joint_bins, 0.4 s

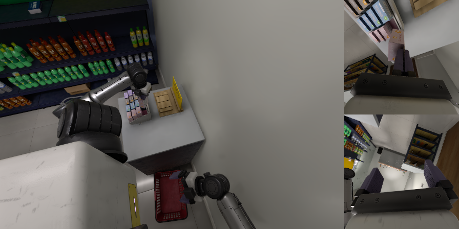R joints 58 12 -101 105 102 -68 64, 210 72 241, -71 19 -68, 18 -88 -44, 94. L joints -45 33 52 124 54 -103 39, 149 564 277, 0 0 -100, 80 -59 0, 1. Torso joints 623. Base. Head 74 60. Camera 178 64 895, 13 48 -87, 96 -27 0

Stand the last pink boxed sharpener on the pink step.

128 128 128 128 128 128 128 255 127 128 133 125 129 128 182 2 127 128 128 128 128 128
